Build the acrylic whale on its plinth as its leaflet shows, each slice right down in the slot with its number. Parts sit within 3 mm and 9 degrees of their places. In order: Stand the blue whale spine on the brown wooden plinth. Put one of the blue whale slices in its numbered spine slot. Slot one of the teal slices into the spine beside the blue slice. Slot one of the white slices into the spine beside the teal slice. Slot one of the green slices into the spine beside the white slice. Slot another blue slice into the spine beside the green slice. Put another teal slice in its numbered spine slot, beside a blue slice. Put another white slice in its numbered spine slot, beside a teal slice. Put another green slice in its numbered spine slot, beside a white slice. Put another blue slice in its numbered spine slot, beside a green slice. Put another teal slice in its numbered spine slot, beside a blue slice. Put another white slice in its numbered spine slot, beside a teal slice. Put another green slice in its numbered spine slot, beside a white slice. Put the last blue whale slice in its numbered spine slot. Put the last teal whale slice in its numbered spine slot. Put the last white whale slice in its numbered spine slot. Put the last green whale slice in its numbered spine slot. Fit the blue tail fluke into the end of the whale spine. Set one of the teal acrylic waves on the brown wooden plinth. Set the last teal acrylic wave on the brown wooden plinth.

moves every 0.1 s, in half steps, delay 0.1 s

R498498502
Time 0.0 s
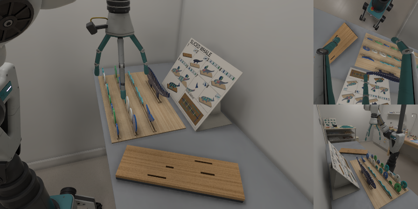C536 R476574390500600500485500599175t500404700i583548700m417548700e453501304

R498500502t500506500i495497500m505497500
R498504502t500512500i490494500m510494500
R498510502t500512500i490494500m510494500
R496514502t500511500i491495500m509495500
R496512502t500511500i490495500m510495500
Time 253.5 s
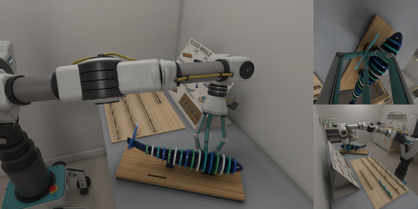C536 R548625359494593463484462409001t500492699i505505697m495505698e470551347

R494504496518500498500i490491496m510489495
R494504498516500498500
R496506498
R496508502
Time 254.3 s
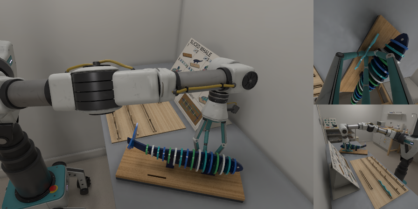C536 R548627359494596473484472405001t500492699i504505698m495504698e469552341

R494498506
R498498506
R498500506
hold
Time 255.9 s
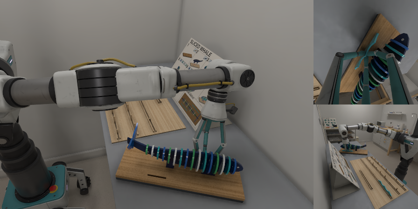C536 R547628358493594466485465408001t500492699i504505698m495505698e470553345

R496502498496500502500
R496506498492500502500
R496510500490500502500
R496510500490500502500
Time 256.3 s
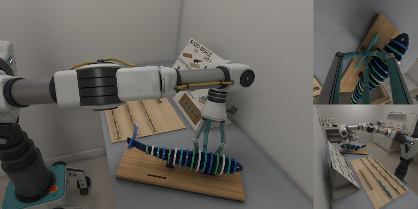C536 R547629358493593464485463408002t500492699i504505698m495505698e471553347

Rm512491494
R496506498
hold
hold
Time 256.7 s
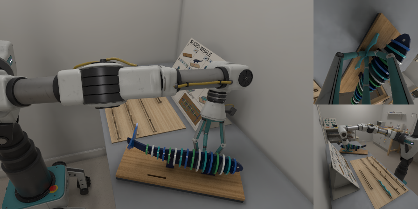C536 R547630358492592461485460409002t500493699i504506698m496506698e471554349

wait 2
Rt500511496i491491495m510491495
R496496500t500504498i498495498m502495498
R496492502t500495501i506500501m494500501
R496488504t500493501i509501501m491502501
R496484508t500493501i509502502m491502501
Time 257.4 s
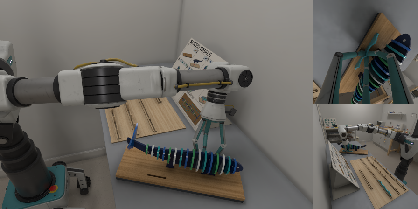C536 R547629357492592461485460410010t500488699i509507699m491506699e471554349

R498484510i507502501m494502501
Rt500499500i502500500m499500500
Ri499500500
R496496502
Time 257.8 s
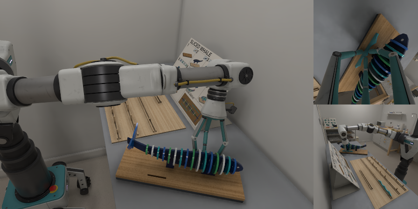C536 R548628359492592461485460410019t500484700i514508699m486508699e471554350

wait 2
R498482510t500494500i505503500m495503500
R500464520t500489500i510506500m491506500
R502440532t500488500i511506500m489507500
R502422536m493504500
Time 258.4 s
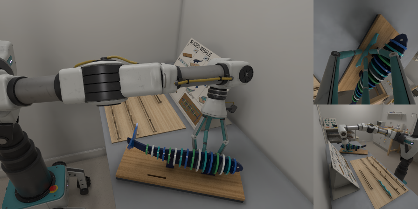C536 R548625360492592461485460410035t500476700i520512700m480512699e471553353

R500402528500502498500
R498386518500504496500
R494378512500508494500
R488382512502512492500
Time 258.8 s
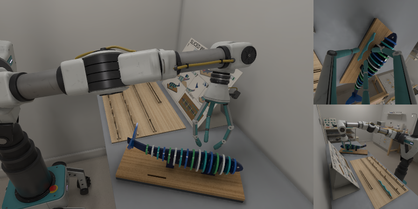C536 R549611364493592461484460410045t500471700i525515700m475514699e470547358

R478398532502516490500
R463416555504520486500
R447438583504528482500
R435458603506536478500
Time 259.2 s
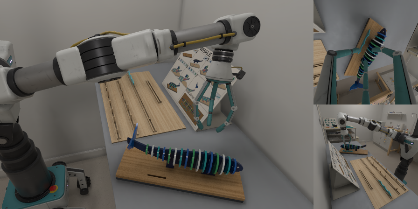C536 R546597369494593463474463411045t500471700i525515700m475514699e468540359

R428474613510542474500
R428486615512544474500e480464478
R428492613512546474500
R428494611514546474500
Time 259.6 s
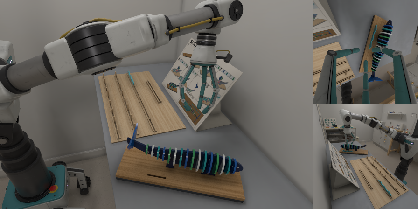C536 R537593386500595468452472417045t500471700i525515700m475514699e464533356

R428496613514548476500
R430498611516548476500
R428496611516548478500
R430496611516548478500
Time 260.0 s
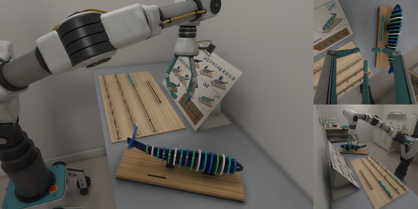C536 R527593403506596474431485430045t500471700i525515700m475514699e463530356

R430496613518546478500
R430496613518546478500
R430498613518548480500
R430498611520548480500e490480536
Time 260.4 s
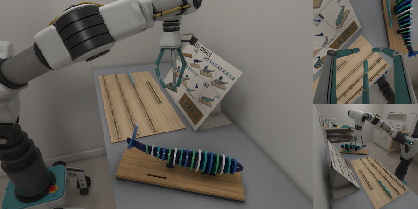C536 R518593420511597481415500448045t500471700i525515700m475514699e461527359

R430498613520548482500
R430498611522548482500
R430496611522548482500
R430498611522548484500
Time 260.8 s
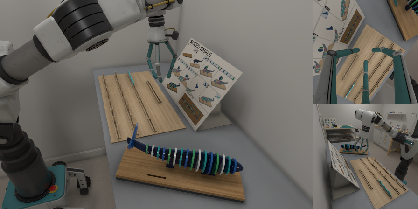C536 R508593437517598487405513471045t500471700i525515700m475514699e459523365

R430498611522546484500
R430498613524546486500
R430498611524546486500
R430498611526548486500e475480564
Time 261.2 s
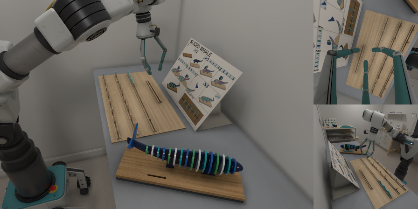C536 R498593454523597494403523497045t500471700i525515700m475514699e456520374

R432498611526548488500
R430498611526546488500
R432500611528546490500
R432500613528546490500
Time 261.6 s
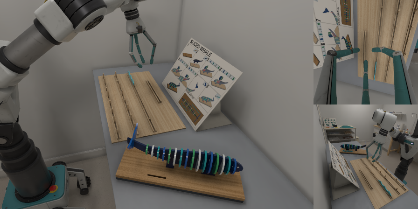C536 R490593469528596499406527521045t500471700i525515700m475514699e453518382

R430500615530546490500
R428504617530544490500
R426520619528542492500
R428540615526538494500
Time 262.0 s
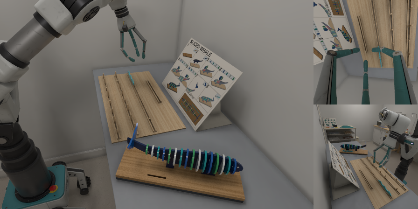C536 R479593489534594507417526549045t500471700i525515700m475514699e446516397

R439566599522530496500
R453590577518524496500e479530570
R469610550512516498500
R482620526508512498500
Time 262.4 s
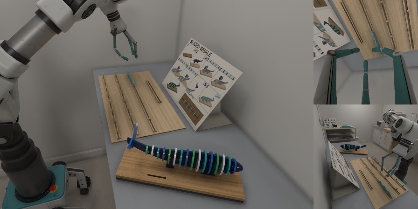C536 R471603504537592511427522565045t500471700i525515700m475514699e441520409

R490610512
R494590504
R496562502
R496538500
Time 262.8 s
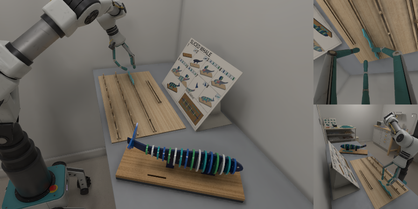C536 R470619506538592512430521568045t500471700i525515700m475514699e443525412

R496520500
hold
R498502500
hold
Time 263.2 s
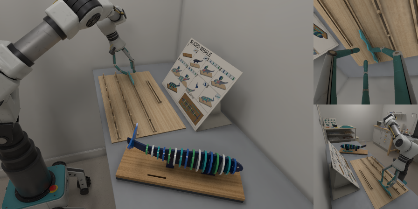C536 R469623506538592512429520568045t500471700i525515700m475514699e443526413

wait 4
R500498500
hold
R500500498
hold
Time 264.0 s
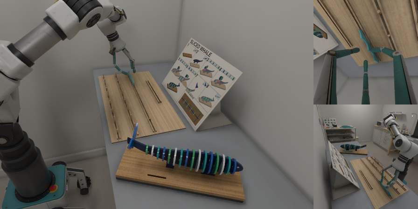C536 R470623506538592512429520568045t500471700i525515700m475514699e443526413

hold
R498498500
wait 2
R498512500t500505500i495497500m504498500
R498526502
R498540500t500505500i495497500m504498500
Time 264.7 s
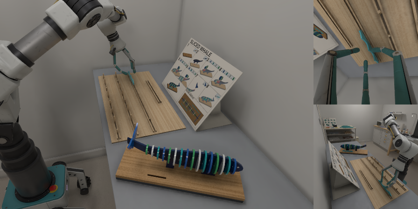C536 R470624506538592512429520568040t500474700i523513700m477513699e443527413

R498544500t500505500i495497500m504498500e516530506
R498538500t500505500i495497500m504498500e520534504
R498526500t500505500i495497500m504498500e520532502
Rt500505500i495497500m504498500
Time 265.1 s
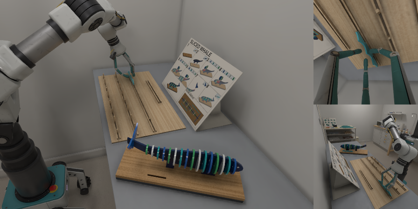C536 R470630506538592512429520568027t500480700i516509700m482511699e445531414

R498506500t500505500i495497500m504498500
Rt500505500i495497500m504497500
Rt500505500i495497500m504497500
Rt500505500i495497500m504497500
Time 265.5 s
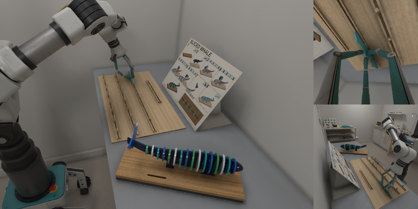C536 R470631506538592512429520568016t500486700i511506700m486508699e446532414

Rt500501500i499500500m504498500
Ri500500499m504498500
Rm504498500
Rm505498500
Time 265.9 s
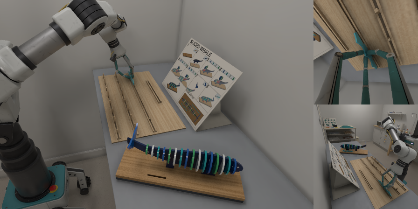C536 R470632506538592512429520568010t500488700i510506700m491505700e446532414

Rm505498500
Rm505497500
Rt500503499i496498499m504498498
Rt500508497i490494496m509495495
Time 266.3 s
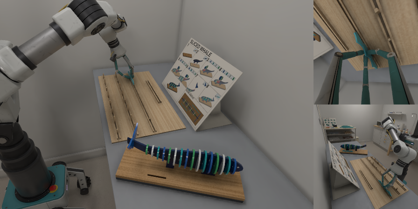C536 R470632506538592512429520568008t500488700i511506700m494503700e446532414

Rt500512495i484491493m514493492
R498494500t500511496i483491493m515492493
R498480500
R500458500
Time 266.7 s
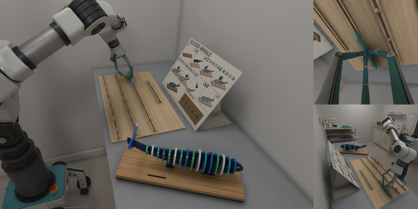C536 R470631506538592512429520568002t500493698i510505699m496501698e446531414

R500424500
R500392500
R498366494
R500352486500498500500t500505498i489494496m510496496
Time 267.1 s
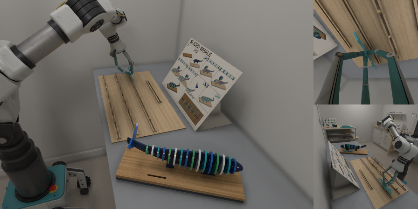C536 R470623506538592512429520568001t500493698i509504699m496501698e445528412

R504350468
R507358450500494502500
R511380426500492502500
R515408402498490502500
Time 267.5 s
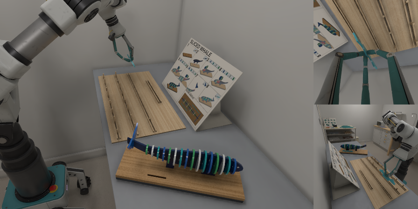C536 R471601503538592513429520567002t500493698i510504699m496501698e444519405

R522440380498486502500
R526468362498482502500
R528484350498478504500
R528494344496474504500e536504332
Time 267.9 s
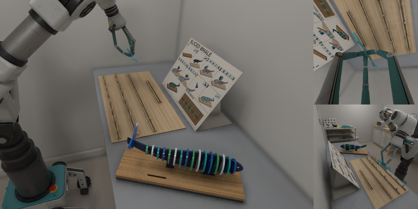C536 R474590484536592516423520561002t500493698i510504699m496501698e449513380

R528496342496474504500e530514330
R528498344496472504500e522524330
R528498344498472504500e516536328
R528498344498472504500e508544330
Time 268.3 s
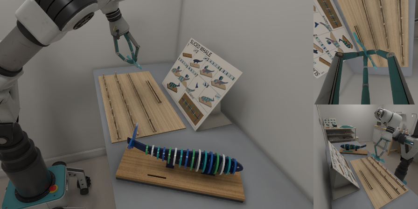C536 R479589460532593519415519550002t500493698i510504699m496501698e453515354

R528498344498472502500
R528498344498470502500t500506498i487494495m510495496
R528500344498470502500i488494495
R528500344498470502500
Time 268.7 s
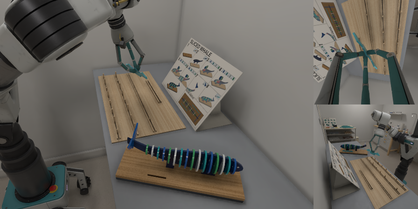C536 R484589437528593524408518536001t500493698i510504699m496501698e452523329

R528500344498472502500e462576353
R528498344498472502500i487494495e454578361
R528498344498472500500i488494495e448580371
R528498344500470500500e442584377
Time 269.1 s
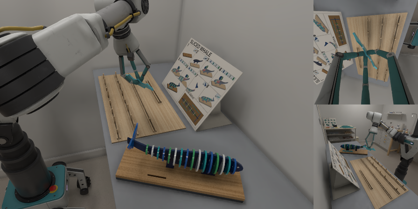C536 R488590413523593527404517522001t500493698i510504699m496501698e446535307

R528498344500470500500
R526498344500470500500
R528498344500472500500
R528500344500472500500
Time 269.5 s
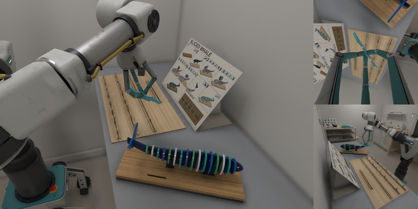C536 R493589390518593531402517507001t500493698i510504699m496501698e437547291

R528500344502472498500
R528498344502472498500
R528498342502472498500e447552453
R528500344502472498500
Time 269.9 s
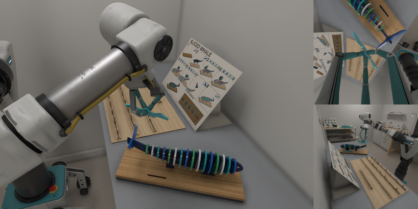C536 R497590367514593535402518493001t500493698i510504699m496501698e429558282

R528508346502472498500
R528518354502474498500
R526538376502478498500
R523558404502482498500
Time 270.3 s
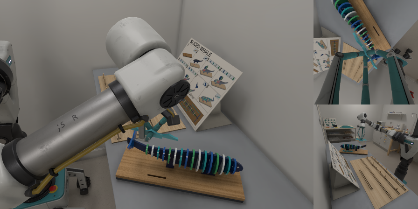C536 R502591344509592538404519479001t500493698i510504699m496501698e423563278

R519584446502486498500
R516606482500490498500
R512620514
R508622532500496498500
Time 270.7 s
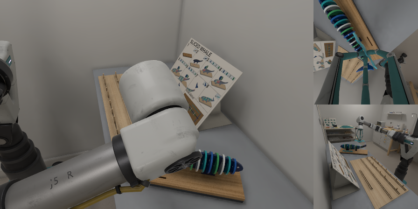C536 R505604335507591540406519472001t500493698i510504699m496501698e421568276

R504608536
R502588532500498498500
R500560524
R500538516
